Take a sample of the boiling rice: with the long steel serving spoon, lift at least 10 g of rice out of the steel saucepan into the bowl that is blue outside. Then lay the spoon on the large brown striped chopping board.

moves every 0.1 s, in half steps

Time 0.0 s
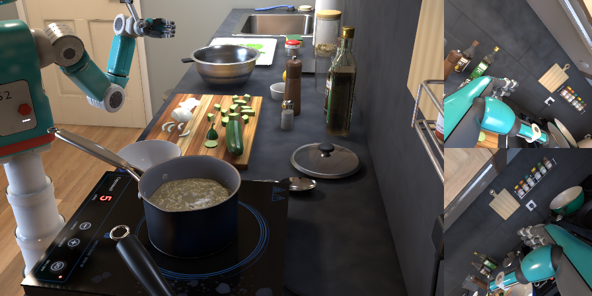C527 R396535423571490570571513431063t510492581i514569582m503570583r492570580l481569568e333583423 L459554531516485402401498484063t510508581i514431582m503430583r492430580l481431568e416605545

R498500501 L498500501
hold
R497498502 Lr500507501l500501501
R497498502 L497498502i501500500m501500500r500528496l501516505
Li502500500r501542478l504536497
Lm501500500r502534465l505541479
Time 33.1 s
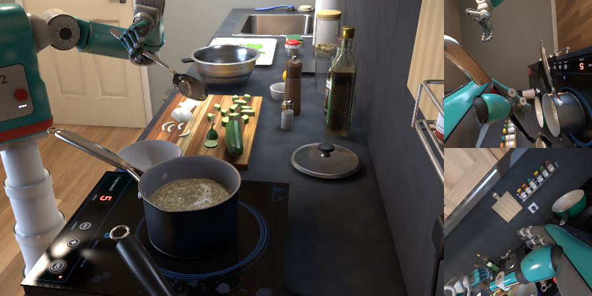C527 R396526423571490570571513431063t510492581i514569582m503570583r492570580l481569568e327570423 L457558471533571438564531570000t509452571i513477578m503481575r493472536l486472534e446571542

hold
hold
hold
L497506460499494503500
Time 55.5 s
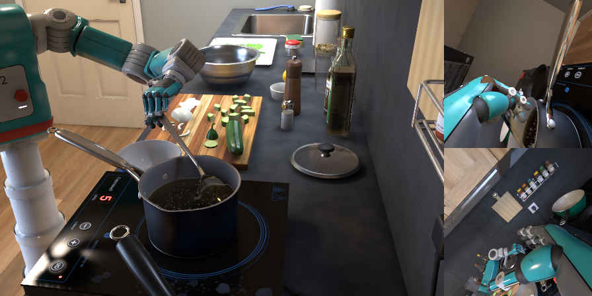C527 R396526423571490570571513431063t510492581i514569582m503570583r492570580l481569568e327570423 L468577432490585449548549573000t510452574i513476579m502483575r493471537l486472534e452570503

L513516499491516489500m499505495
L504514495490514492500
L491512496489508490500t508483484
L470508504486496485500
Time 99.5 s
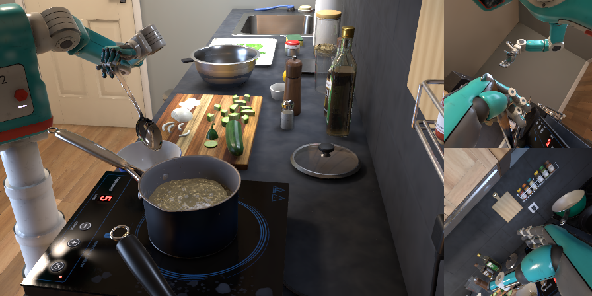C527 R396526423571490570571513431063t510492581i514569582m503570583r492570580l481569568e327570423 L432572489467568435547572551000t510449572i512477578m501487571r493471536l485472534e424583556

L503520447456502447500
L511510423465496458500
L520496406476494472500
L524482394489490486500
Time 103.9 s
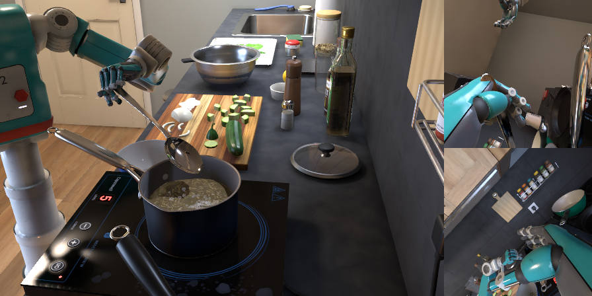C527 R396526423571490570571513431063t510492581i514569582m503570583r492570580l481569568e327570423 L448565435489566425553567552000t510449572i512477578m501487571r493471536l485472534e450578514

hold
hold
hold
hold
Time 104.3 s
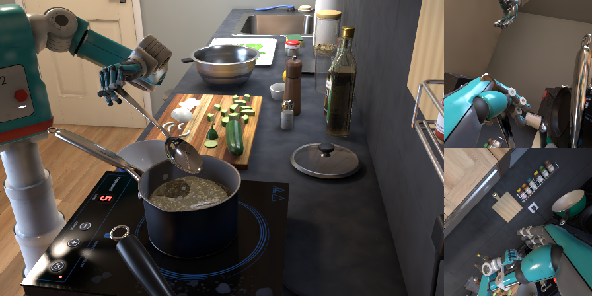C527 R396526423571490570571513431063t510492581i514569582m503570583r492570580l481569568e327570423 L448565435489566425553567552000t510449572i512477578m501487571r493471536l485472534e450578514

hold
hold
hold
hold
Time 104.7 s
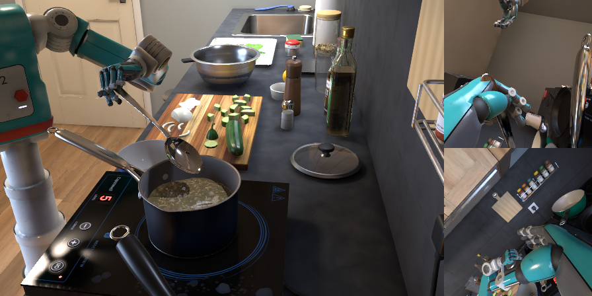C527 R396526423571490570571513431063t510492581i514569582m503570583r492570580l481569568e327570423 L448565435489566425553567552000t510449572i512477578m501487571r493471536l485472534e450578514

hold
hold
hold
hold
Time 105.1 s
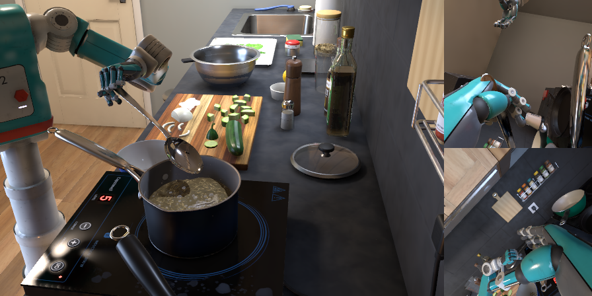C527 R396526423571490570571513431063t510492581i514569582m503570583r492570580l481569568e327570423 L448565435489566425553567552000t510449572i512477578m501487571r493471536l485472534e450578514

hold
hold
L508486498513500513500
L519476493527500528500
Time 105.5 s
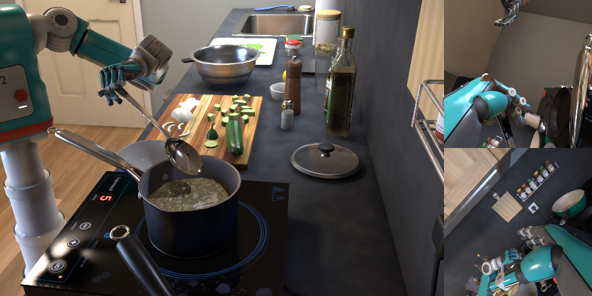C527 R396526423571490570571513431063t510492581i514569582m503570583r492570580l481569568e327570423 L449565434487568428550567554000t510449572i512477578m501487571r493471536l485472534e451577513

L531474486534500536500
L537478480536500539500
L539486479535500537500
L535498481530500533500
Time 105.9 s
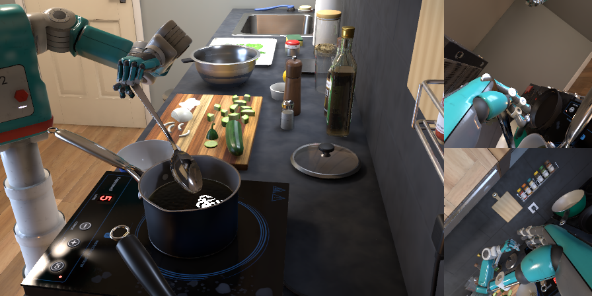C527 R396526423571490570571513431063t510492581i514569582m503570583r492570580l481569568e327570423 L456561430465578447532562571000t510449572i512477578m501487571r493471536l485472534e453568502

L527512486523498526500
L519522493518498517500
L512526500
L504528507499500498500
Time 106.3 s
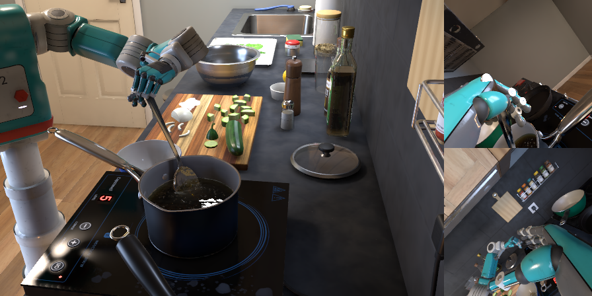C527 R396526423571489570571513431063t510492581i514569582m503570583r492570580l481569568e327570423 L461565428455578458523556579000t510449572i512478578m501487571r493471536l485472534e451564496

L498528513490500487500
L497528514484500482500
L500532512480502479500
L504534507481504481500
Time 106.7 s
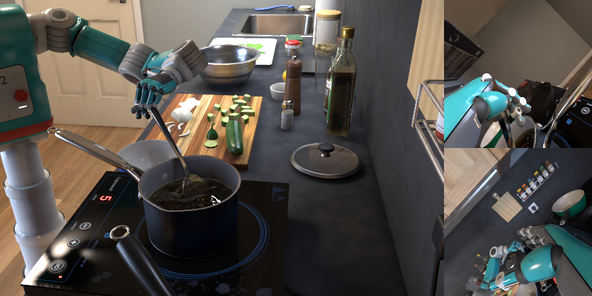C527 R396526423571490570571513431063t510492581i514569582m503570583r492570580l481569568e327570423 L462572430463578450531561573000t510449572i512478578m501487571r493471536l485472534e451570500

L507530503482506483500t506491492i495508494m500498502
L507528500486508485500t505495497i497506496m500496504
L503526498487508487500t505492494i496508494m500498502
L499520498488506488500t504495496i496507495m500497502
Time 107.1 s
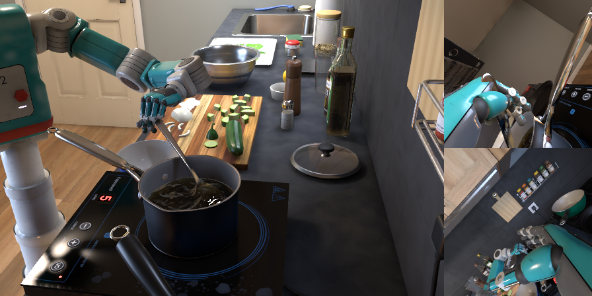C527 R396526423571490570571513431063t510492581i514569582m503570583r492570580l481569568e327570423 L464578429469576442542565564000t510450573i513476579m501486572r493471536l485472534e450572498

L487516501489504490500t506489491i494509493m500499501
L473510505488500488500t505491493i495508494m500498502
L457500510487494487500t505495497i496507496m501496504e497532542
L447486516489492490500t506493494i496507495m501497502
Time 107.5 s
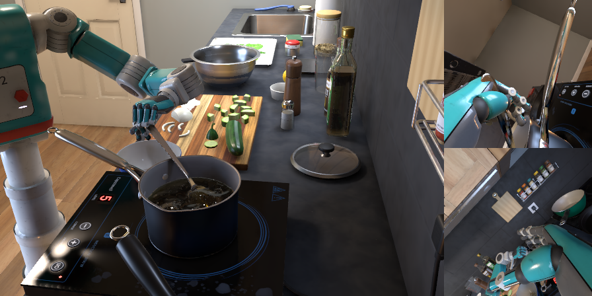C527 R396526423571489570571513431063t510492581i514569582m503570583r492570580l481569568e327570423 L459580429476573436547566558000t509451574i513475579m501486572r493471536l485472534e449577503

L453468515503494505500t507489491i494510493m500499501
L468450505517496520500t507486487i492513490m500501499
L478446499523496526500t507486487
L484450496526496527500
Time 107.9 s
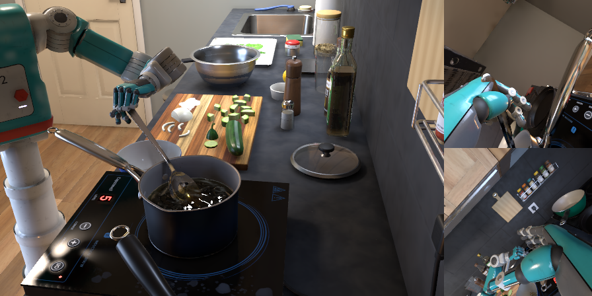C527 R396526423571490570571513431063t510492581i514569582m503570583r492570580l481569568e327570423 L452572430471576442538565566000t509449572i513476579m501487571r493471536l485472534e451575507

L500460488527498528500
L517472478527498528500
L521488478521500522500t507488489
L517502485512500512500
